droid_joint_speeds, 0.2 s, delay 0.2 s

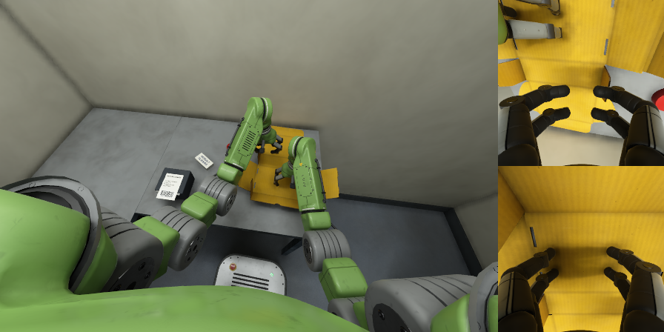R joints -13 -8 53 58 135 127 58, 495 -98 17, 1 0 -100, 0 100 0, 76, tips 19 -46 147, 18 47 146, -18 45 147, -18 -45 147. L joints -16 24 22 67 142 129 61, 602 14 97, 13 -19 -97, 2 98 -19, 30, tips 18 23 131, 18 -23 130, -18 -23 130, -18 23 131. Torso joints 765. Base. Head 10 58. Camera 98 12 748, 52 9 -85, 17 -98 0

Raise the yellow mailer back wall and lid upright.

[0.00, -0.01, 0.01, 0.01, 0.00, 0.00, 0.00, 0.51, 0.000, 0.000, 0.000, 0.000, 0.000, 0.000, 0.000, 0.000, 0.000, 0.000, 0.000, 0.000, 0.04, 0.37, -0.43, -0.46, 0.41, -0.82, 0.30, 0.76, 0.000, 0.000, 0.000, 0.000, 0.000, 0.000, 0.000, 0.000, 0.000, 0.000, 0.000, 0.000, 0.000, 0.000, 0.000, 0.00, 0.00, 0.00]
